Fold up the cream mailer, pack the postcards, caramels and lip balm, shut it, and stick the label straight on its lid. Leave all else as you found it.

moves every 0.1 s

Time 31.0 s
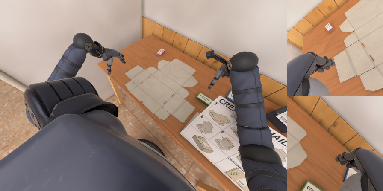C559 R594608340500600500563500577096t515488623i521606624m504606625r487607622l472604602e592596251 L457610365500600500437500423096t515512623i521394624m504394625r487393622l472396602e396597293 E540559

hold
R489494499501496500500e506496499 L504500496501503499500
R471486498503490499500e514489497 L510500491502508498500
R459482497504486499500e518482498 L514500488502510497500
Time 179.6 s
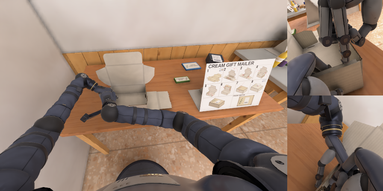C551 R445624338483592534464462585000t521544580i517549625m506544575r490540566l478539560e541608302 L443639347522591464403520489003t514464623i520446626m505446626r488444620l472411609e406597288 E493551

R501515505
R500507505
R500500504i500496499
R502492502e500494506
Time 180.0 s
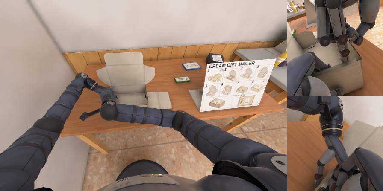C551 R446623338486594532463465586000t521544580i517546624m506544575r490540566l478539560e540608302 L444639346522591464403520490003t515464623i520446626m505446626r488444620l472411609e407597287 E493551

R511484500499495499500
R521481499499490499500i500501500 L499509499
R526487503499486500500
R528494508499483500500
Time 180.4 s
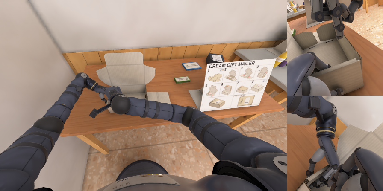C551 R455616338481594529449466579000t521544580i518545624m506544575r490540566l478539560e551605306 L444639346522591464402520490003t515464623i520446626m505446626r488444620l472411609e407597287 E493551

R528497511499482499500
R527498512499482499500e547483507
R526499513499482499500e545480506
R525499513499482500500e542478504
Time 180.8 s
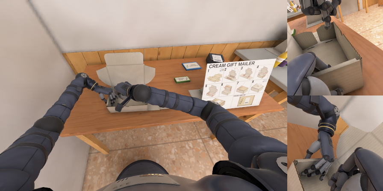C551 R467615342476595522429467562000t521544580i518545624m506544575r490540566l478539560e571598309 L444639346522591464402520490003t515464623i520446626m505446626r488444620l472411609e407597287 E493551

R524500514499482500500
R523501516499482499500
R522503517499483499500
R521503517498483499500
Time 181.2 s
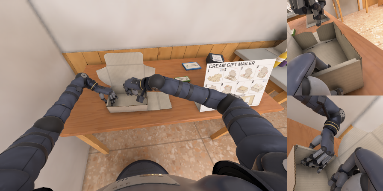C551 R477615348472595515415469541000t521544580i518545624m506544575r490540566l478539560e586587311 L444639346522591464402520490003t515464623i520446626m505446626r488444620l472411609e407597287 E493551

R521503517498482499500
R520502517499483500500
R511501511499490501500
R502501504
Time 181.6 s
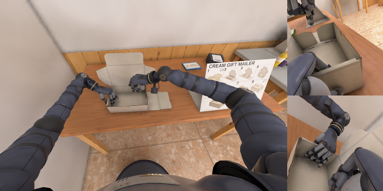C551 R483614353469595508408468525000t521544580i518545623m506544575r490540566l478539560e592580311 L444639346522591464402519490003t515464623i520446626m505446626r488444620l472411609e407597287 E493551

R499502501500499500500 L497509498
hold
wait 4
R499501501
hold
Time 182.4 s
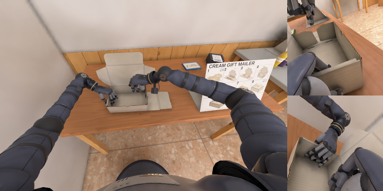C551 R483615352469595508408468524000t521544580i518545623m506544575r490540566l478539560e592580311 L443639346522591464402520490003t515464623i520446626m505446626r488444620l472411609e407597287 E493551

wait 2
L498508500t503480492i500513495m500508497r500501500
L498507501t500499500i500501500m500501500r500501500
L498507502t500501500i500499500m500499500r500498500l500499500
L498506502t500502500i499498500m500497500r500497500l500497499
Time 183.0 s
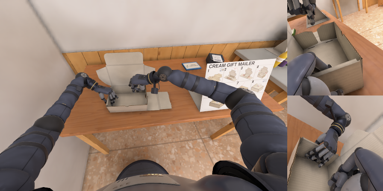C551 R483615352470595508408468524000t521544580i518545623m506544575r490540566l478539560e592580311 L443639347522591464402519490006t515466624i521445626m505445627r488444620l472411609e407596288 E493551

L499505501t500503499i499496499m500496499r500495500l500496499
R500501501 L499504501t500506500i499491499m500490499r500494500l500493497
L499502500t500507500i500492499m499493499r500495501
L499500500t500504501i501495500l501495498
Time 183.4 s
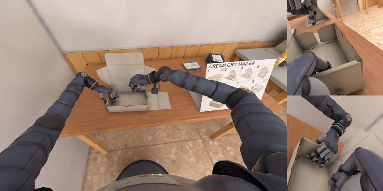C551 R484615352470595508408469524000t521544580i518545623m506544575r490540566l478539560e592580311 L443638347522590462402519489020t515471623i520437625m505437626r488437620l472406608e408595288 E493551

L499499500t500499501l500495498
L500498499l500494497
L499499499
Ll500499499
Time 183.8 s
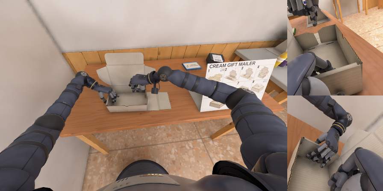C551 R484615352470595508408469524000t521544580i518545623m506544575r490540566l478539560e593580310 L443638346522589460403519488020t515471624i521436625m504436626r488436621l472402606e408595288 E493551

Ll500501500
hold
hold
hold
L500500499
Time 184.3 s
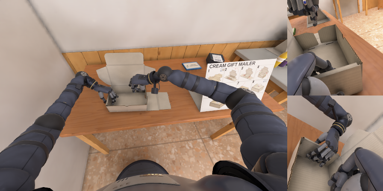C551 R484615352470595508408469524000t521544580i518545623m506544575r490540566l478539560e593580310 L443638346522589460403519488020t515470624i521436625m504436626r488436621l473406607e408595289 E493551

L499499497l499496498
L499499497
R499500500 Ll499495498
hold
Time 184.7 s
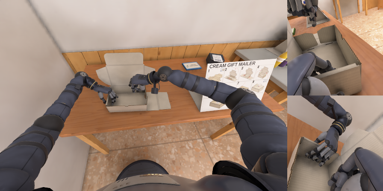C551 R484615352470595508408469524000t521544580i518545623m506544575r490540566l478539560e592580311 L443637345522589459403519488020t515470624i521436625m504436626r488436621l472405607e407595288 E493551

Ll500499499
Ll500503501
Rt500501502i499505502 Ll501505502
Rt499500515i497519505 Ll500504502
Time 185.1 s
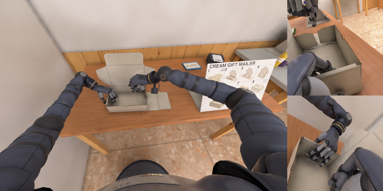C551 R483615352470595508408469524000t521544580i518546624m506544575r490540566l478539560e592580311 L443637345522589459403519488020t515470624i521436625m504436626r488436621l472406607e407595288 E493551

R501500500t497484537i497539505 Ll501506502
Rt495455541i498549500 Ll500505501
Rt495446526i499542495l501500500
Rt497460508i500524495 Ll500503500
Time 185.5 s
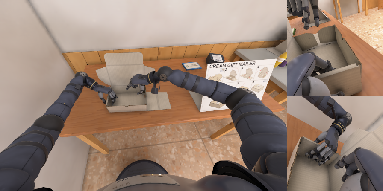C551 R484615352470595508408469524048t516507625i515596627m506544575r490540566l478539560e593580310 L443637345522589459403519488020t515470624i521436625m504436626r488436621l472412609e407595288 E493551

Rt499481498i501510497 Ll500504500
Ll500505500
Rt500498499 Ll500506500
Ll500507500
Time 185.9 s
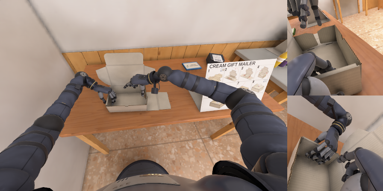C551 R484615352470595508408469524071t515489623i515605624m506544575r490540566l479539560e593580310 L443637345522589459403519488020t515470624i521436625m504436626r488436621l472418609e407595288 E493551

Rt500499500 Ll500507500
Ll500507500
Ll500507500
Ll500507500
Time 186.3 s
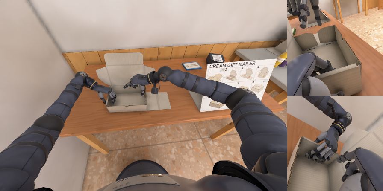C551 R484615352470595508408469524072t515488623i515605624m506544575r490540566l479539560e593580310 L443637345522589459403519488020t515470624i521436625m504436626r488436621l472427609e407595288 E493551

R504499500500501499500t500506502i500488502 L500498499t500499500i500501500m500501500r500501501
R519496501499504498500t500512501i500482497e516491494 L499493499t501492498i500505499m500503499l500506500
R534493502499507498500i500484496 L499487500t500498499i500502499m500501499r500501500
R540491502499508498500t500510499i500487486 L500482500t500501500i500501500
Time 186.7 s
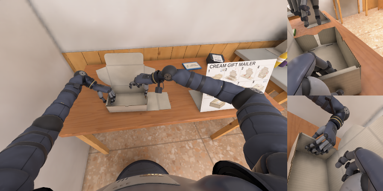C551 R492613353472596509409471530053t515498625i516588622m506544575r490540566l479539560e599577308 L443635345522589459403519488013t515466623i521439625m504438625r488437622l472434609e407595287 E493551

R539492502499507498500t500508495i500490485 L501480499502500501500t500503501
R538495503499507497500t500511489i500496492 L500480496508500504500
R537498503498508497500t500512484i500498496 L502480494513500507500e478502483
R536501504498508497500t501512494i501495498m500500499l500501499 L508479495514497509500
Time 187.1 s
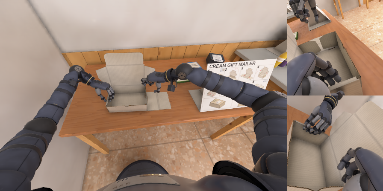C551 R509611354477597510412475541035t516512614i516579610m506544575r490540566l479539560e610573300 L443626344517594470402514490017t515469624i521438625m504437625r488437621l472435609e400595283 E493551

R536505505498508497500t499496504i500500499 L516479498513494508500
R536510507498508496500t500500499i500500499 L524481504511490507500
R535515508498508496500t500501493i500502500e514493486 L530485508509488506500
R533519508498508496500t500504491 L536491509508487505500
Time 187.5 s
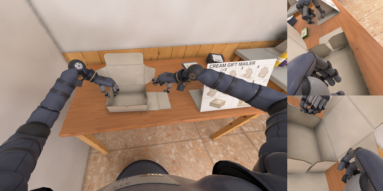C551 R523614357482598510416480551032t516513614i516578608m506544574r490540566l478539559e617570294 L451618346508599486402505480017t515469624i521438625m504437625r488437621l472435609e398595281 E493551

R530521508498508497500m500500501 L540499509507486505500
R525525508498507497500 L544507509506487504500
R521528509498506497500 L543515509505489503500
R516531508498505497500 L534523507503491503500
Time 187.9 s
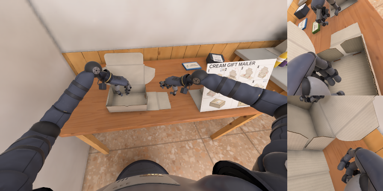C551 R537626361489599508422486562030t516516607i516578608m506544575r490540566l478540559e619571290 L471620351502600498408501460017t515469624i521438625m504437625r488437621l472435609e405599284 E493551

R511532507499504498500 L523530504502493502500
R507532506499503498500 L512537502
R505530504499503499500 L504538500501499500500
R503525503 L500532500
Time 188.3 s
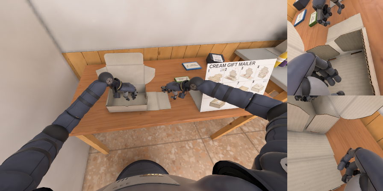C551 R540638364492599507425489565030t516516607i516578608m506544575r490540566l478540559e617576290 L477633352500600499411500454017t515469624i521438625m504437625r488437621l472435609e410605281 E493551

R501519501 L499524500
R501510500 L500518500
L500514500
L500515499
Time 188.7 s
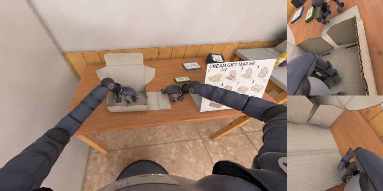C551 R541645364491599507426489566030t516516607i516578608m506544575r490540566l478540559e617578291 L477642353500600500411501454018t516470624i521438625m504437625r488437621l472435609e411607280 E493551

R500501501500500499500 L500519499t499498500
L500520499
Lt500493499i500503499
Lt501486496i500506498m500502499
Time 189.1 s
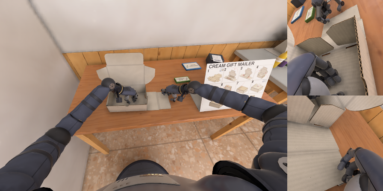C551 R541645365492599507426489566030t516516607i516578608m506544575r490540566l478540559e616578292 L478642354500600501411500454018t515470624i521439625m504437625r488437621l472435609e412607281 E493551

R500501502 Lt502480494i500509497m500504499
Lt502480494
R500503503 Lt501481494i499504498
R500507505 Lt499503502i500491503m500497502
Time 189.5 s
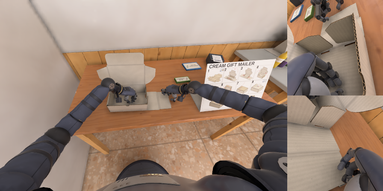C551 R541645365492599507426489566030t516516607i516578608m506544575r490540566l478540559e617578292 L477643354499600501411500454000t516459621i521447622m504442623r488437621l472435609e412607281 E493551

R499508505 L504517500t498511504
R495505503 Lt498514505i501489504m499493503
R492503502 Lt498514504i501489503m499493503
R494502502 L498518498t499514504i501489503
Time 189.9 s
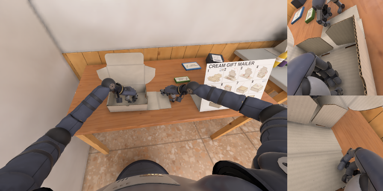C551 R539647365493599507426490566030t514516607i516578608m506544575r490540566l478540559e615580293 L478642354501600501411501454007t515462622i521442624m504439624r488437621l472435609e412607281 E493551

R495502503t502500500 Lt499515504i500489503m499495503
R496502503 Lt499516504i500489503
Rt503501500 Lt499517503m500494502
Lt499518503i500490502
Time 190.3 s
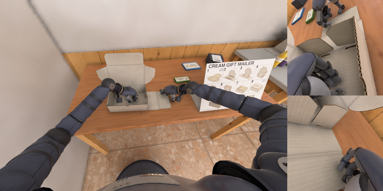C551 R539647365493599507426490566031t514515607i516578608m506544575r490540566l478540559e614580293 L478642354501600502411502454010t515463623i521440625m504438625r488437621l472435609e411607281 E493551

R496502502t504502500 Lt500519503i501489502
Rt504502499 Lt500520504
Lt500521504i501489503
R499502502500500500500t505502499 L499502502500500500500
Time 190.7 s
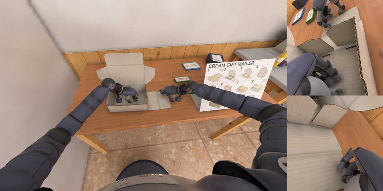C551 R539647365493599507425490566031t515515607i516578608m506544575r490540566l478540559e614580293 L478642354501600502411502454016t515466624i521435626m504435626r488437621l472435609e411607281 E493551

Rt505502499 Lt500522503
Li500499500m500502500
Rt501501500 L498505499t499506500i499507498m500504499
R500501500 L499505499t500501500i499508498
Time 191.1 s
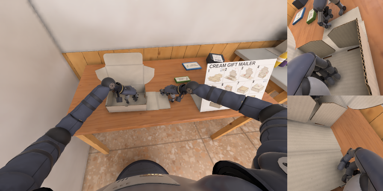C551 R539647365493599507425490566029t518517607i516578608m506544575r490540566l478540559e615580292 L478641354501600502411502454033t515482627i521433626m504436626r488437621l472435609e412607280 E493551

R499500500t500499500 L499509499499500500500t500498499i500506498
R497498499t499499500 L498518496498501500500t500495499
R496496499499500501500 L498524494497501501500t500492499
R497496500 L498525495t501489499
